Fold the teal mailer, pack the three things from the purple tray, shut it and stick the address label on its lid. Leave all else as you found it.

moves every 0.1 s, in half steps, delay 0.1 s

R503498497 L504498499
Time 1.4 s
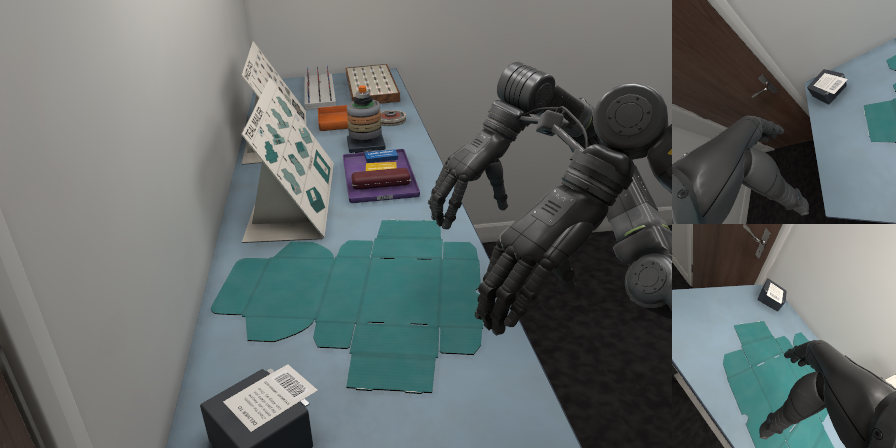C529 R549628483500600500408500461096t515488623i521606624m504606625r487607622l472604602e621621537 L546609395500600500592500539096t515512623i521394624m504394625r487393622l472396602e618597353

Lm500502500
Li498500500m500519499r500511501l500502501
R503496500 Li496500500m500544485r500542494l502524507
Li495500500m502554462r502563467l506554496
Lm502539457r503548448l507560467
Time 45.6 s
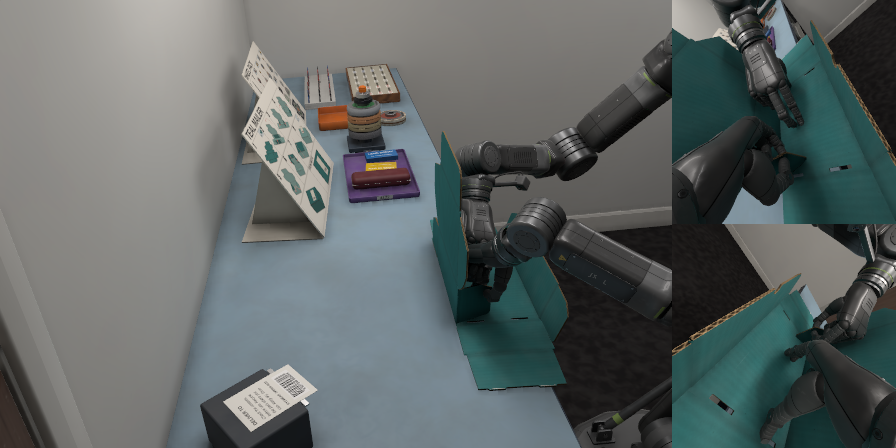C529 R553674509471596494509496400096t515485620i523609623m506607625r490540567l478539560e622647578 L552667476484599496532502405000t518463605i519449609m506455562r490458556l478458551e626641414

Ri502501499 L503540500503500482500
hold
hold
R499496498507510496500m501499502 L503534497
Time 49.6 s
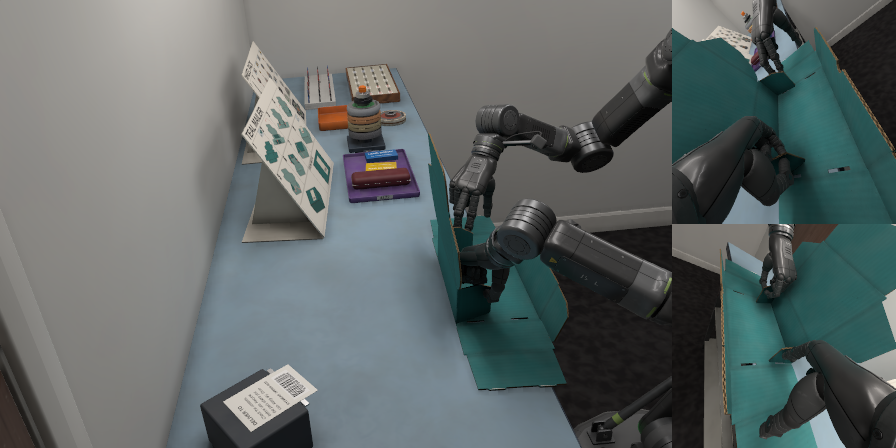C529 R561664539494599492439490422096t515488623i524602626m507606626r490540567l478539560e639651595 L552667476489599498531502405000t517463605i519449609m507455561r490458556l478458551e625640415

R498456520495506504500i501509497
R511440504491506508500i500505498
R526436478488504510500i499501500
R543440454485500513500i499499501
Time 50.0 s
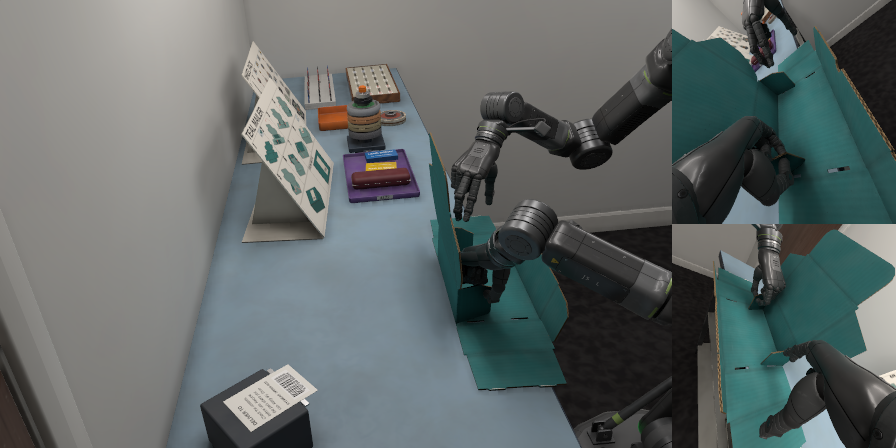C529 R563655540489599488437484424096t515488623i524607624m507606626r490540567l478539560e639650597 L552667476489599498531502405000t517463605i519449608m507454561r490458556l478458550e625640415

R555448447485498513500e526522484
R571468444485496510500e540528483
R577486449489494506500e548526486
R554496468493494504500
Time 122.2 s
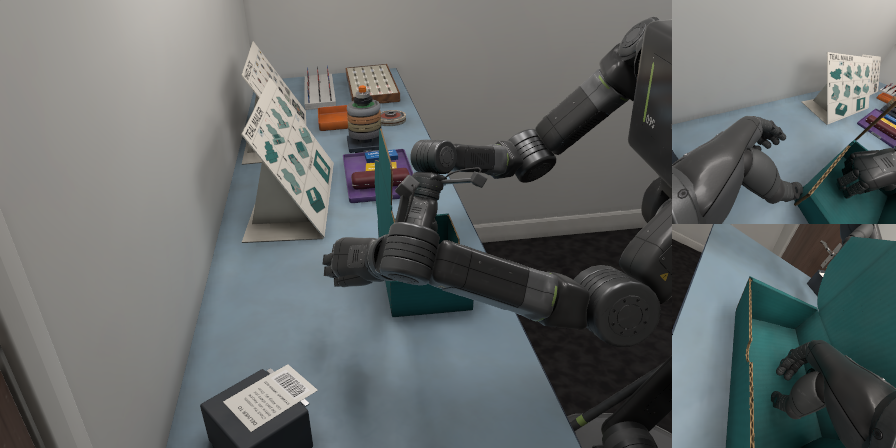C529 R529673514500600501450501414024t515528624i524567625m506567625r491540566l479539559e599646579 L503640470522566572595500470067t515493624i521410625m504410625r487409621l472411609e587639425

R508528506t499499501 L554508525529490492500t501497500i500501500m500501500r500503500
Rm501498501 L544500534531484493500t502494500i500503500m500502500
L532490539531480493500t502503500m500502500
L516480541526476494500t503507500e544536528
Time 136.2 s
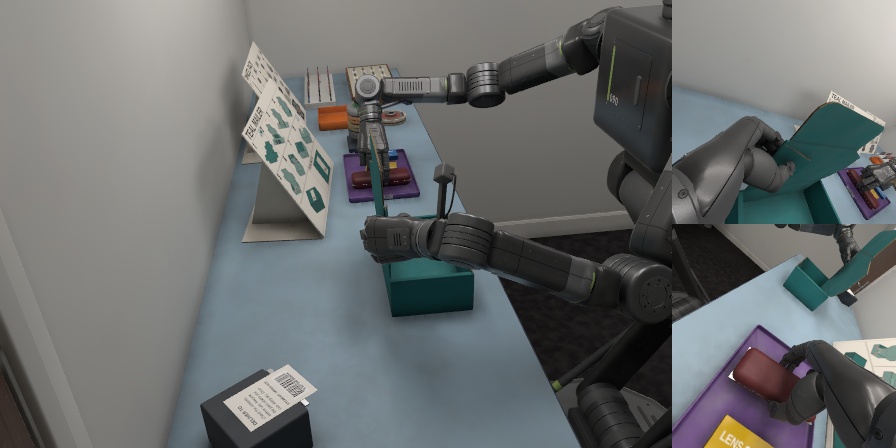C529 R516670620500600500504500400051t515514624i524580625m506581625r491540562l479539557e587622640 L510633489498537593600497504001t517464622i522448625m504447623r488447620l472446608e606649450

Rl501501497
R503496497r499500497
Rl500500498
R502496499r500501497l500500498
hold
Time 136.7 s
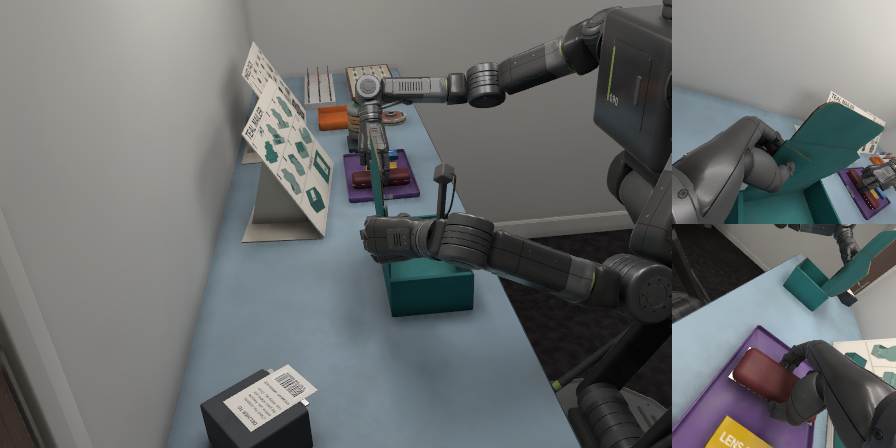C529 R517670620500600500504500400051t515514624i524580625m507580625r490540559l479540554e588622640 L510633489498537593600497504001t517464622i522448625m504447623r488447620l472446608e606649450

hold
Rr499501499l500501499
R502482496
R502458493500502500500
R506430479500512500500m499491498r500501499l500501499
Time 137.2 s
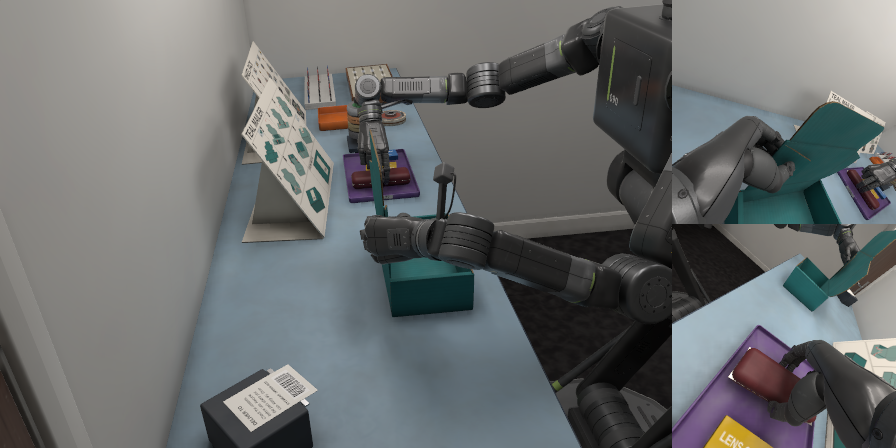C529 R516668619500600500504500400051t515514624i524580625m507580625r490541557l479541552e588621640 L510633489498537593600497504001t517464622i522448625m504447623r488447620l472446608e606649450

R513412456500524500500
R519418435500534500500e530502530
R523442427500538500500
R521466428499540498500
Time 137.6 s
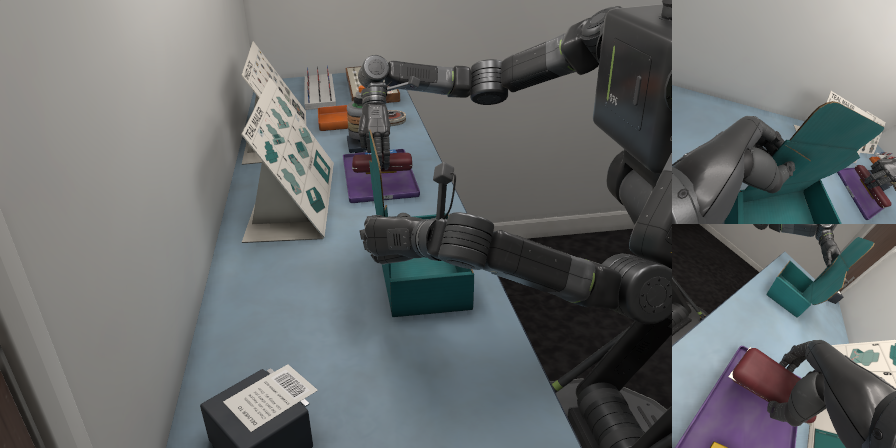C529 R519653611499600500487500401051t515514624i523580625m506580625r490542556l478542551e593621646 L510633489498537593600497504001t517464622i522448625m504447623r488447620l472446608e606649450

R521476428499542498500
R520478429499542498500
R520482429498542501500
R520482427498542501500
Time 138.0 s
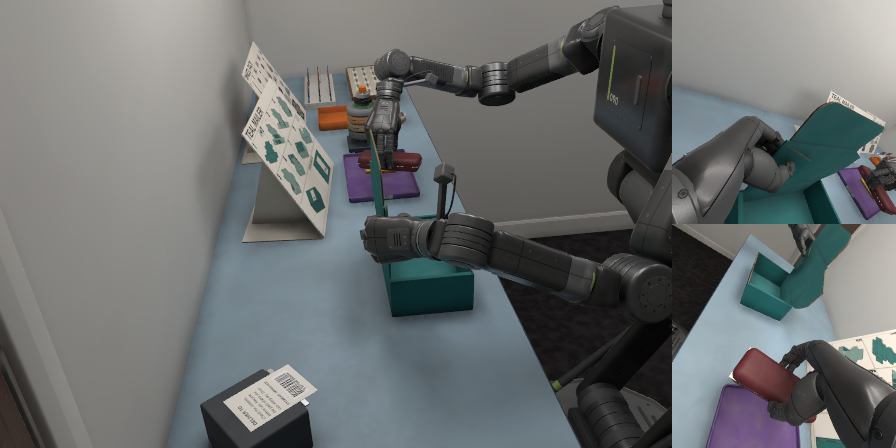C529 R522649599500600500463501407051t515514624i523580625m506580625r490542556l478542551e596624647 L510633489498537593600497504001t517464622i522448625m504447623r488447620l472446608e606649450

R521482428500542500500 Lr501506497
R520480429500540500500
R520480429500540500500
R520480427497542500500
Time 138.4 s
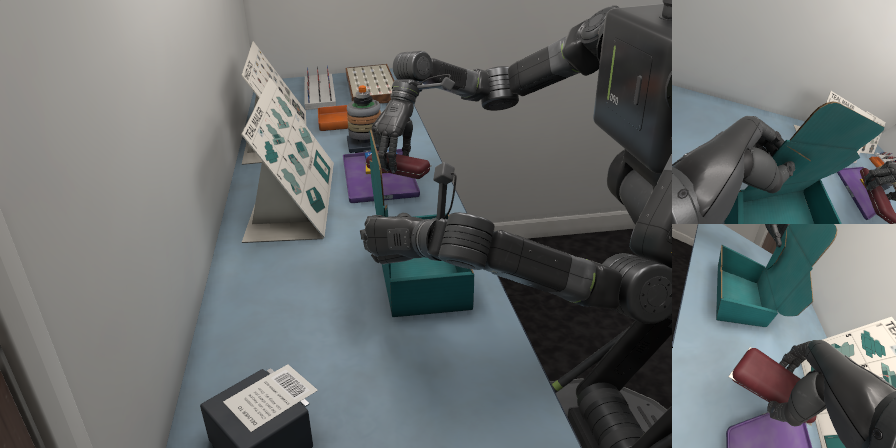C529 R526646585500600501439500421051t515514624i523580625m506580625r490542556l478542551e597627645 L510633489498537593600497504001t517464622i522448625m504447623r489447620l472446608e606649450

R520480427497542500500
R516486422500542500500
R508492416502540499500
R505496408500540500500
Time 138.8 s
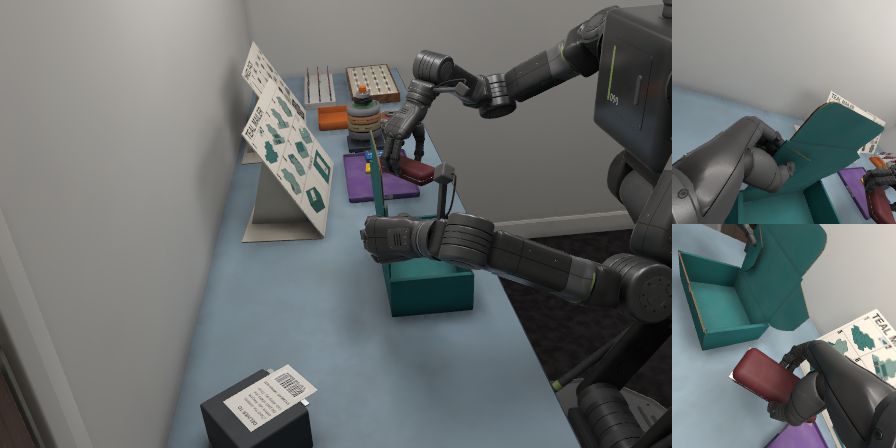C529 R529643571500600500419500441051t515514624i523580625m506580625r490542556l478542551e593630639 L510633489498537593600497504001t517464622i522448625m504447623r489447620l472446608e606649450

R502496405500542500500 L501510502
R502496405500542500500
R504496407500542500500
R504498407500538500500
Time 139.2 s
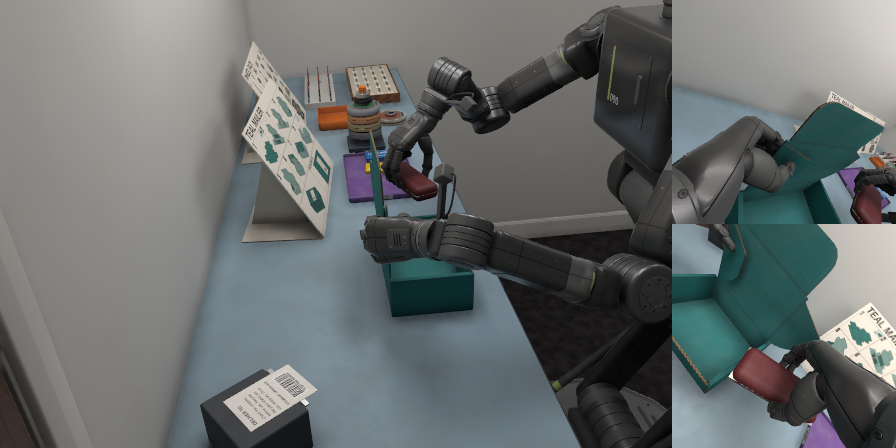C529 R529642550500600500405500469051t515514624i523580625m506580625r490542556l478542551e582634617 L510633489498537593600497503001t517464622i522448625m504447623r489447620l472446608e606649450

R502500405501536502500e464486405
R501502403501528502500e457464419
R498502403500520500500e454444434
R496506407500512500500e459440441
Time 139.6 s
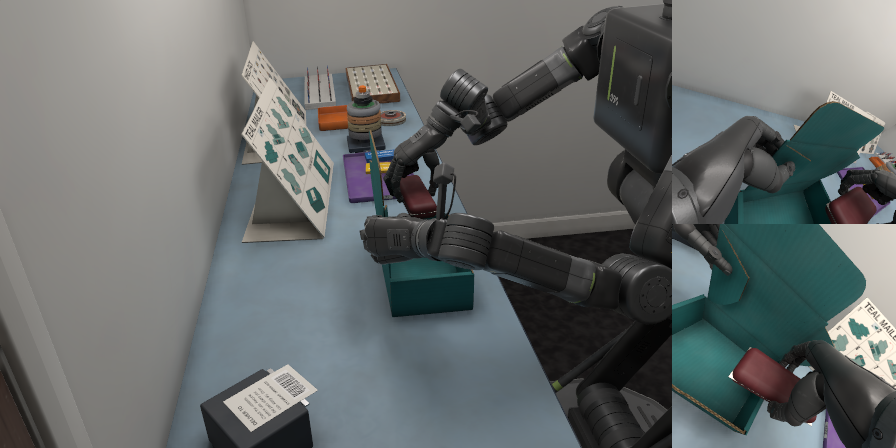C529 R529643534500600500401500489051t515514624i523580625m506580625r490542556l478542551e576631603 L510633489498536593600497503001t517464622i522448625m504447623r489447620l472446608e606649450

R496512413498508501500e470448442
R498530432e487476449
R500548453498502501500t500518498i500491499r500501499
R501566479
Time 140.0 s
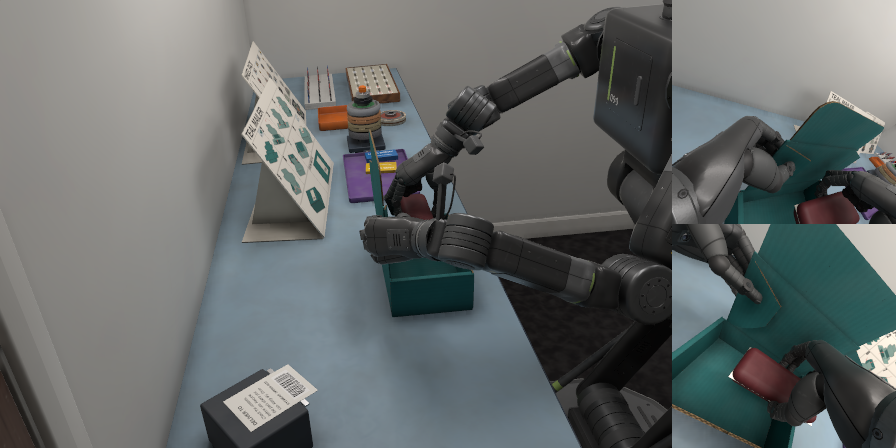C529 R528647515500600500400500496051t515514624i523580625m506580625r490542556l478542551e571622590 L510633489498536593600497503001t517464622i522448625m504447623r489447620l472446608e606649450

R502576493
R502576496
R501566486
R502552477
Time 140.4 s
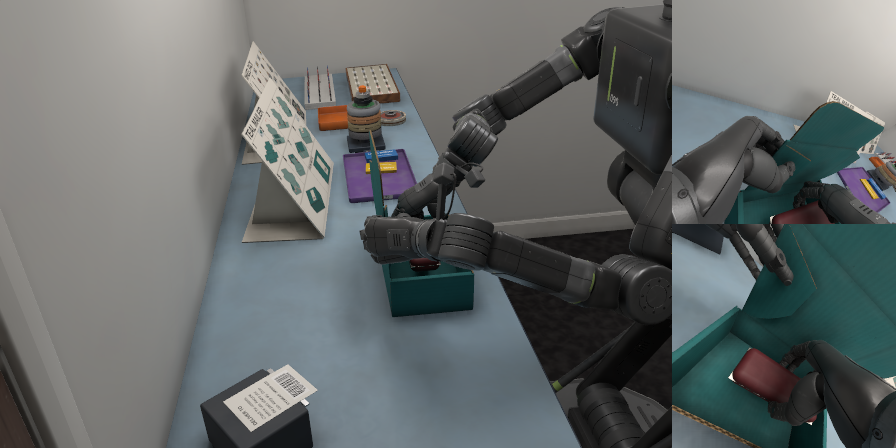C529 R528660513500600500400500496051t514514624i524580625m506580625r490543556l478542551e574627590 L510633489498536593600497503001t517464622i522448625m504447623r489447620l472446608e606649450

R504542476
R502528483500500500500
R502514493
hold
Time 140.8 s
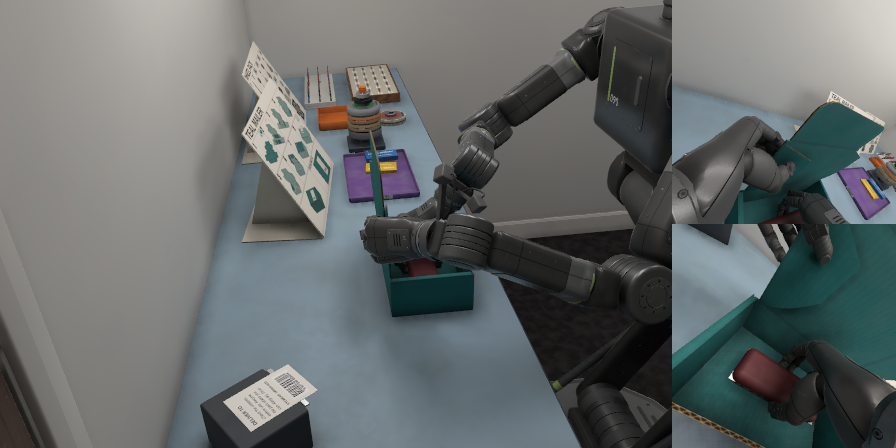C529 R528670508500600500400500496051t514514624i524580625m506580625r490543556l478542551e576631585 L510633489498536593600497503001t517464622i522448625m504447623r489447620l472446608e606649450

hold
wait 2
R500498503
R499498506
hold
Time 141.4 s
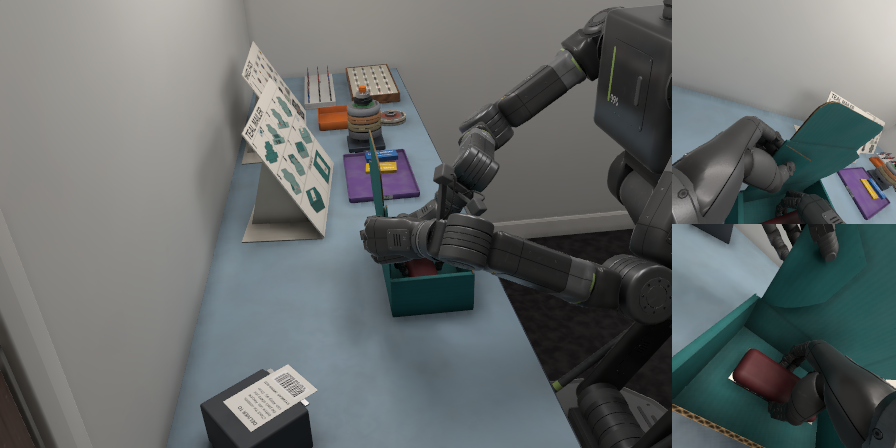C529 R529670508500600500400500496051t514514624i524580625m506580625r490543556l478542551e576631585 L510633488498536593600497503001t517464622i522448625m504447623r489447619l472446608e606649450

hold
R501498502t502518497m500491499
hold
Rt502514498i499493499m500493499
R500498503t500505500i500498500m500498500
R498498504t500499500i500501500m500500499
Rt500499500i500501500m500501500e495492504
Rt500499500i500502500m500502500
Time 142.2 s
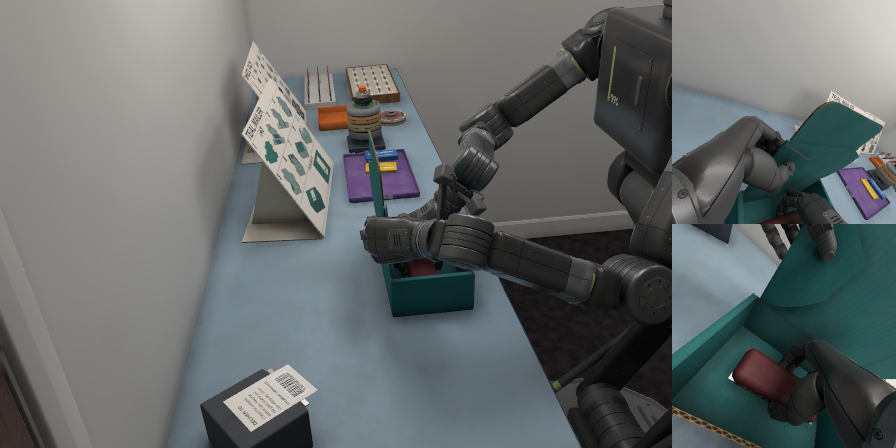C529 R528670509500600500400500496053t514513625i524581625m506581625r490543556l478542551e576631586 L510633488498536593600497503001t517464622i522448625m504448623r489447619l472446608e606649450

Rt500498500i500503500m500503500
R503494503t500494500i500505500m500505500r500499501l500499501
R504474502t500493500i500506500m500505500r500499502
R505448503t501496500i500504500r500499505l501498505
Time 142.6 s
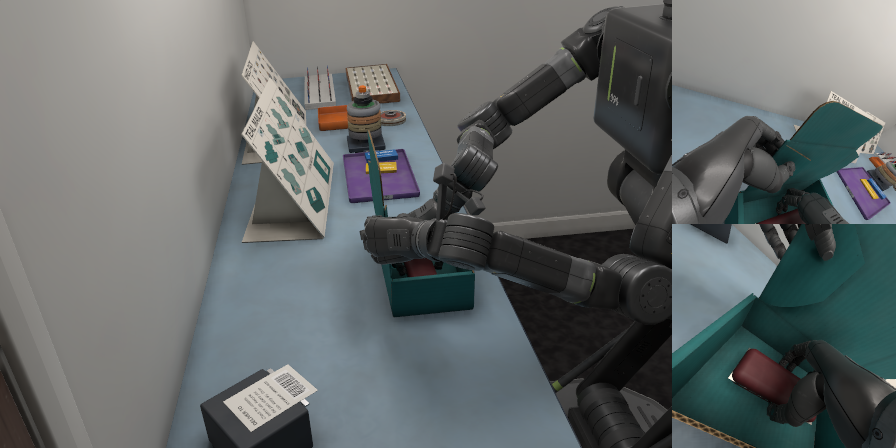C529 R528670509500600500400500496060t514509625i524584625m506585625r490543556l478541551e575630586 L510633488498536593600497504001t517464622i522448625m504448623r489447619l472446608e606649450

R515420509m500502500r500499504l501499504
R522406521500498500500r500499506l501498504
R524420548500486500500r500499505l501499503
R518448576500472500500r500499504e491486590
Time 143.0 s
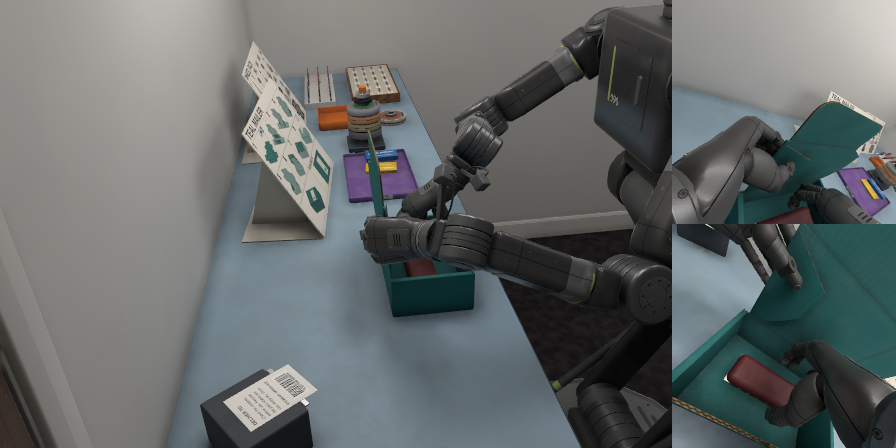C529 R531656510500600500400500495067t515506625i524588625m506588625r490541562l479539556e573626587 L510633488498536593600497503001t517464622i522448625m504448623r489447619l472446608e606649450

R512472596502464499500r500500502e501490618
R506482601500460497500l500500501e512490625
R497490601499458498500e522490622
R492496600499458498500
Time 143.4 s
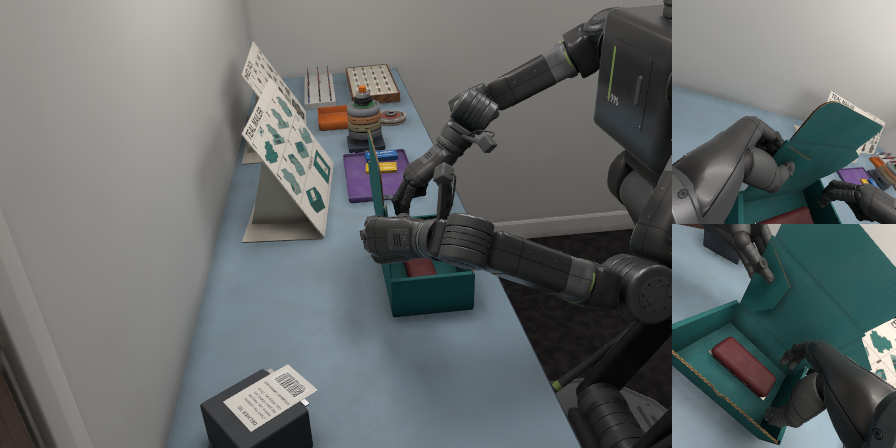C529 R533648529500600500404500471068t515505625i524588625m506588625r490540566l479538559e574623613 L510633488498537593600497504001t517464622i522448625m504448623r489447619l472446608e606649450

R487498601500458500500l500501501
R486498600500458500500
R486498600500460500500
R486498600500460500500
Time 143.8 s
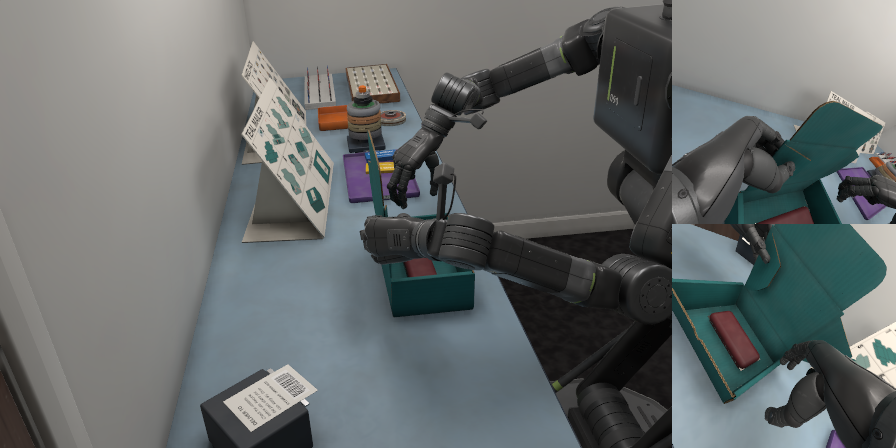C529 R531648548500600500417500445068t515505625i524588625m506588625r490540566l479539560e582620634 L510633488498537593600497504001t517464622i522448625m504448623r489447619l472446608e606649450

R484500601500458500500
R486500600499458498500
R486500602499462498500
R485502608500464500500 Li497523488m501514492r500506497
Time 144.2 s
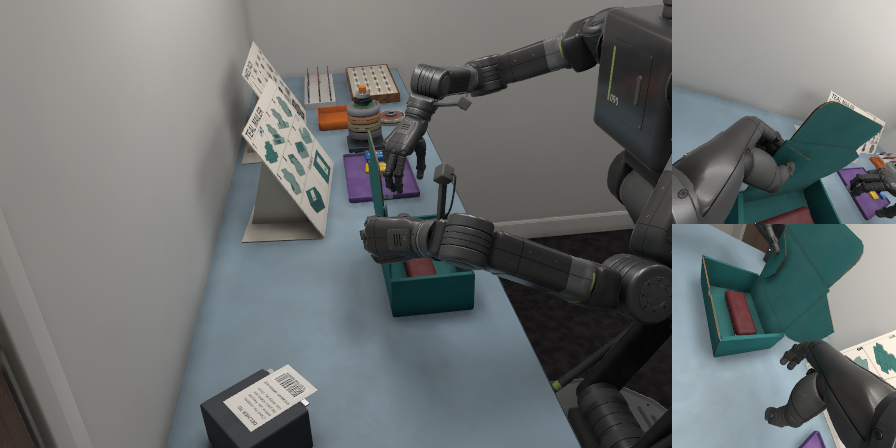C529 R528648568500600500435500424068t515505625i524588625m506588625r490540566l479539560e591615648 L510633488498537593600497504001t517464622i522448625m504448623r489447619l472446608e606649450

R483506612500466500500
R484508616500466500500
R484510619500468500500 Li498522488m499512493
R484508619500468500500
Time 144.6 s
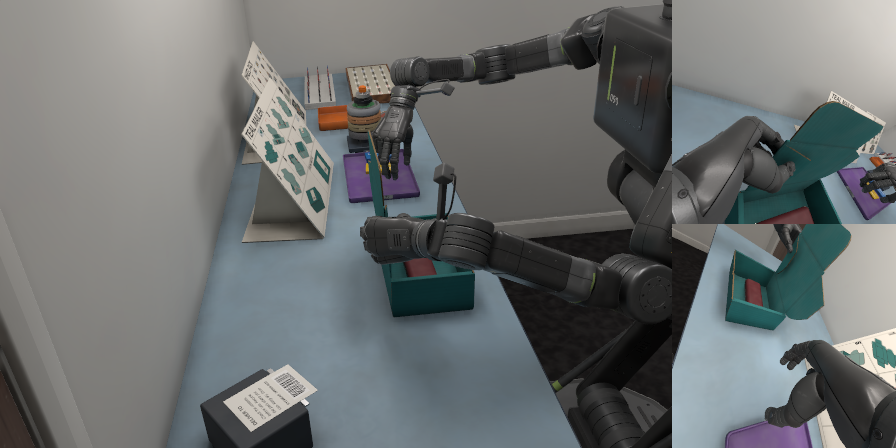C529 R525650590500600499454499411068t515505625i524588625m506588625r490540566l479539560e598612655 L510633488498537593600497504001t517464622i521448625m507448623r488448619l472446608e606649450

R484508619502468499500
R484508619503468500500 Lm496510494r501506496
R484508619501468502500e487484497
R482510620501468502500 Lm499512492r501506497
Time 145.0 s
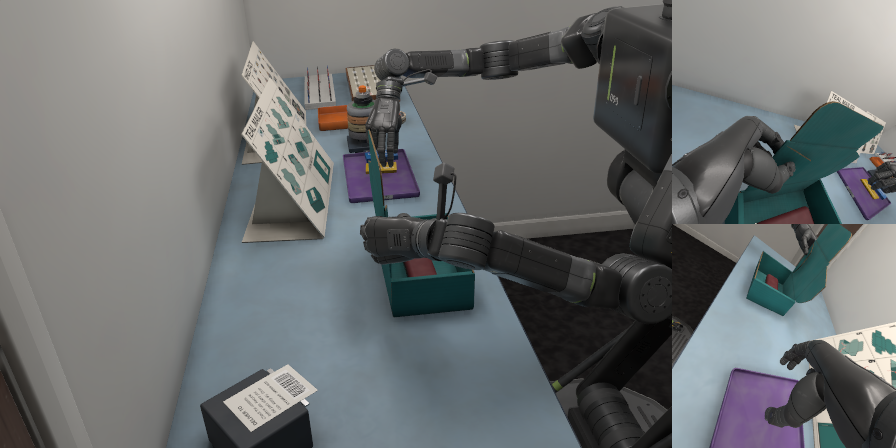C529 R522652611500600500471500404068t515505625i524588625m506588625r490540566l479539560e599611656 L510633488498537593600497504001t517464622i521448625m506448623r488448619l472446608e606649450

R483512615502470499500 Lm502515490r500505497
R485518608502474499500
R488528590
R492536569503494500500 Lm501513492
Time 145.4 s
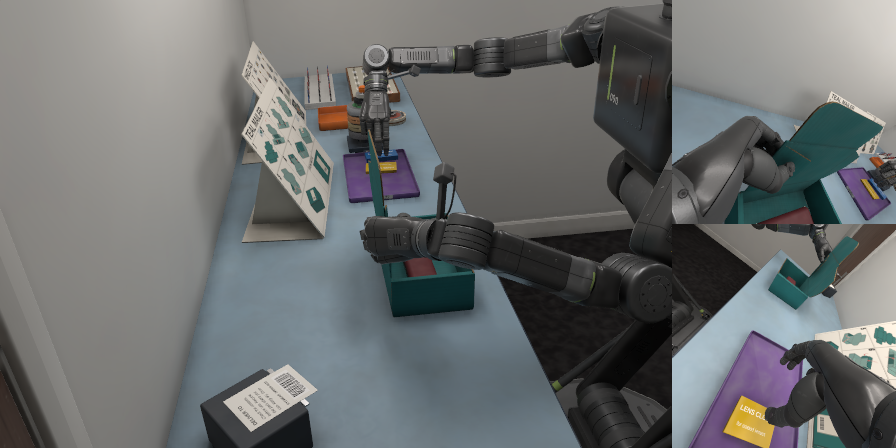C529 R519655637500600499492499400068t515505625i524588625m506588625r490540566l479539560e591607652 L510633488498537593600497504001t517464622i520448625m505448623r488448619l472446608e606649450

R495526538503498500500
hold
R500500500 Lm503515491
hold
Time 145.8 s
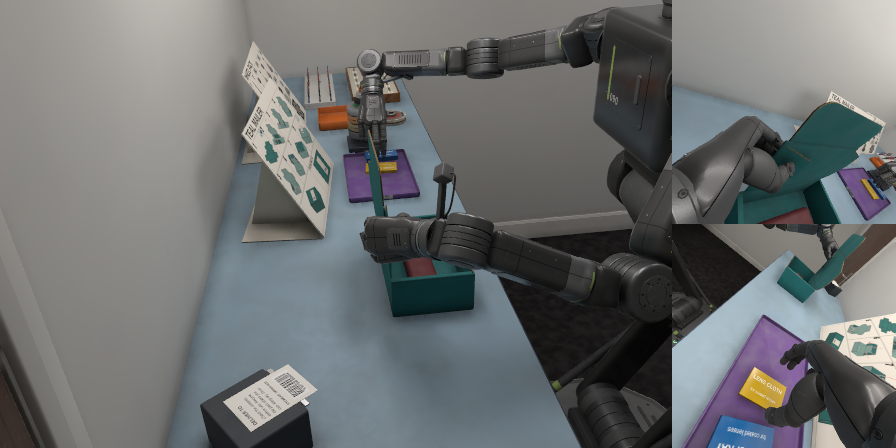C529 R518659644500600499494499400068t515505625i524588625m506588625r490540566l479539560e589607649 L510632488498537593600497504001t516464622i520448625m502448623r488448618l472446608e606649450

hold
Lm501513492
hold
R502498496
hold
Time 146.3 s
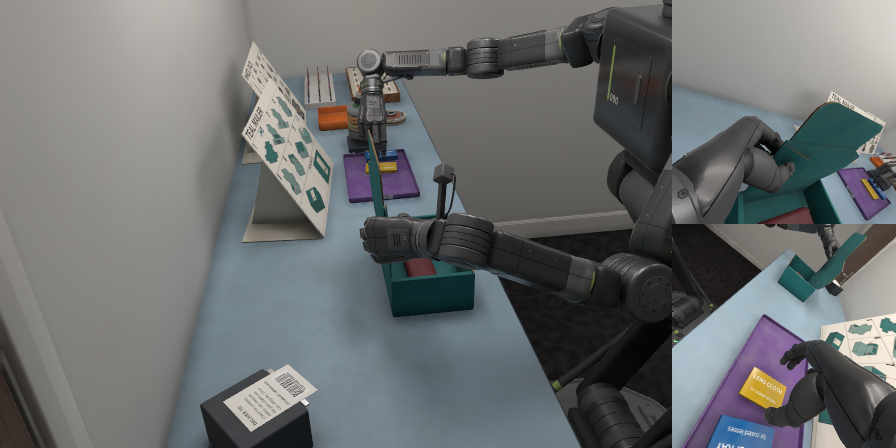C529 R518660644500600500493500400068t515505625i524588625m506588625r490540566l479539560e589607649 L510633488498537593600497504001t517464622i520448625m505448623r488448618l472446608e606649450

R502496496
R500496497
hold
hold
R500520500t500499500i500501500m500501500
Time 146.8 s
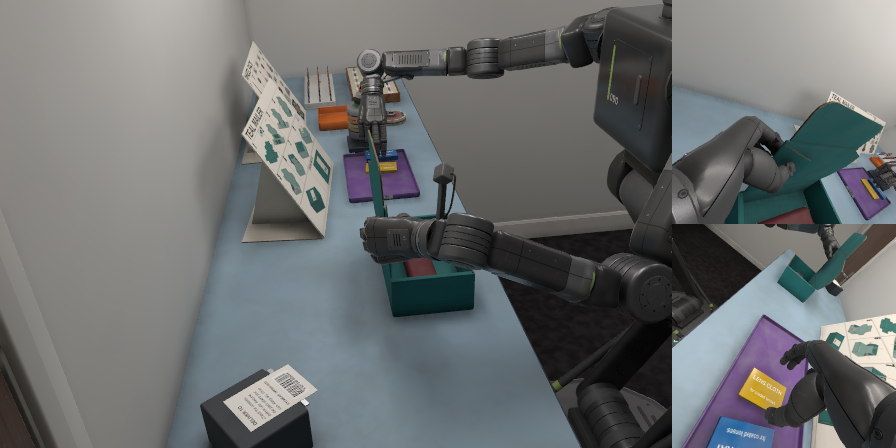C529 R518659643500600500493500400068t515505625i524588625m506588625r490540566l479539560e589607649 L510633488498537593600497504001t517464622i520448625m505448623r488448619l472446608e606649450

R500540503
R498550504
R498546501
R500542500
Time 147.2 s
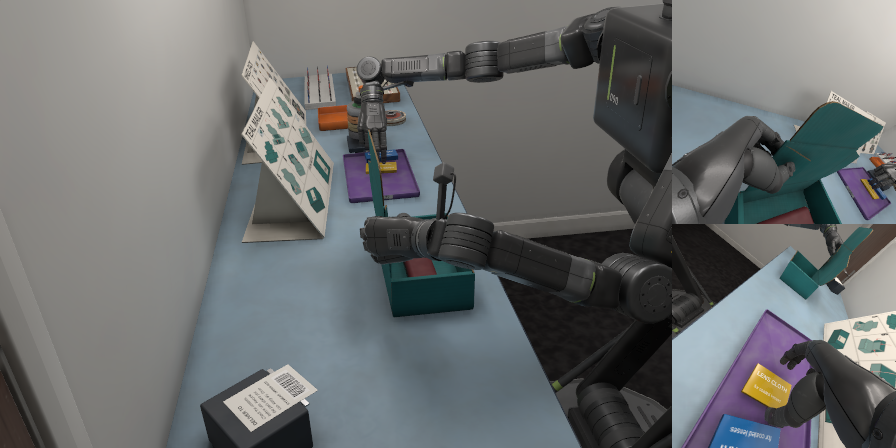C529 R517667644500600500493500400069t515505625i524589625m506589625r490540566l479539560e587610646 L510633488498537593600497504001t517464622i520448625m505448623r488448619l472446608e606649450

R502536499
R500522500
hold
hold
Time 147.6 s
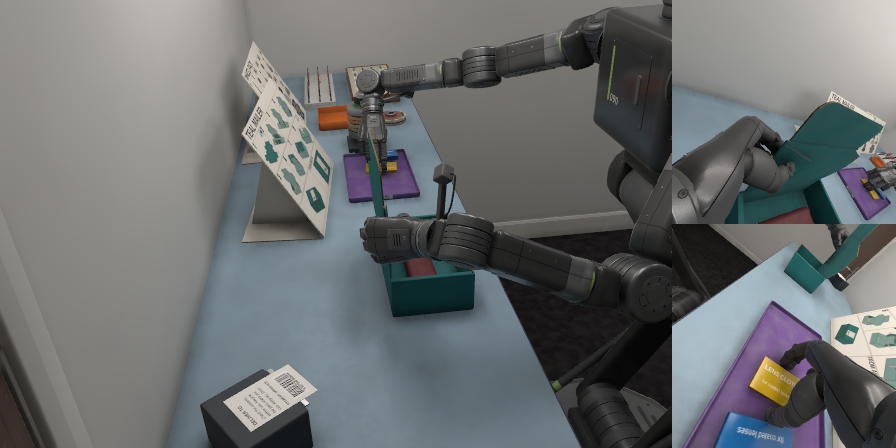C529 R517673644500600500493500400069t515505625i524589625m507589625r490540566l479539560e585611644 L510633488498537593600497504001t517464622i520448625m505448623r488448619l472446608e606649450

hold
Rt500504500i500495500m500495500
hold
Rt500504500i500495500
Rt500504500i500495500m500495500
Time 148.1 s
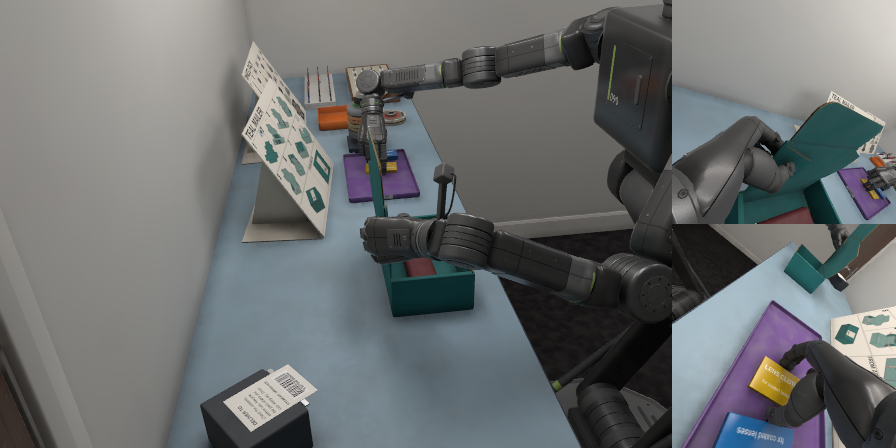C529 R517673644500600500493500400064t515507624i524585625m507586625r490540566l479539560e585611644 L510633488498537593600497504001t517464622i520448625m505448623r488448619l472446608e606649450

Rt500504500i500495500m500495500
Rt500504500i500495500m500495500
Rt500505500i500495500m500495500 Lr501504498
Ri500495500m500495500
